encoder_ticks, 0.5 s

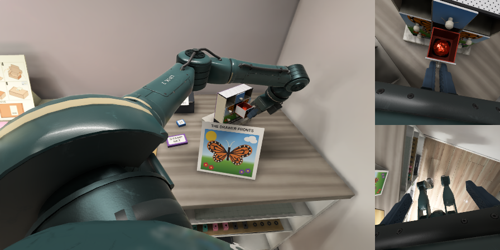R joints 127 31 -97 98 -57 98 -113, 403 -106 351, 0 0 -100, 0 -100 0, 110. L joints 91 37 -99 67 71 -95 120, 578 362 117, 0 43 -90, 100 0 1, 10. Torso joints 368. Base. Head 57 40. Camera 76 71 505, 42 64 -65, 84 -55 0
3491,2401,945,3159,1398,3163,764,110,3079,2473,923,2813,2860,965,3417,10,368,0,0,2048,2692,2508

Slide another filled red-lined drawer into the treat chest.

3491,2401,945,3159,1398,3163,764,110,3075,2483,926,2811,2860,971,3406,0,368,0,0,2048,2691,2507
